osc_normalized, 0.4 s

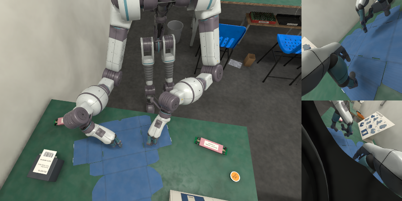R 619 -392 68, 0 0 -100, 62 78 0, 70, tips 21 -4 153, 22 119 155, 9 54 93. L 635 -143 41, 16 -1 -99, -79 60 -13, 28, tips 24 -25 133, 24 -92 135, 8 -55 93. Base. Camera 897 -195 930, -50 6 -86, 15 99 -2

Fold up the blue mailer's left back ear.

[0.000, 0.000, 0.000, 0.000, 0.000, 0.000, -0.18, 0.000, 0.000, 0.000, 0.000, 0.000, 0.000, 0.000, 0.000, 0.000, 0.272, -0.017, 0.065, -0.005, 0.065, -0.438, 0.53, 0.000, 0.000, 0.000, 0.000, 0.000, 0.000, 0.000, 0.000, 0.000, 0.000, 0.000, 0.000]
